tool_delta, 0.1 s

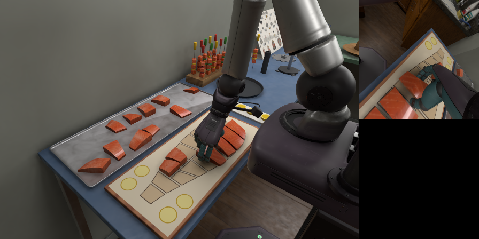R 116 531 577, 3 97 25, -56 22 -80, 54, tips 15 12 124, 24 81 125, 6 82 125, -10 40 66, -22 39 59. Base. Camera 571, 1 57 82, 100 -2 0

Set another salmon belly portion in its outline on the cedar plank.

R498487497518499495501t500499500i500500500m500500500r500500500l500500500 B500500500
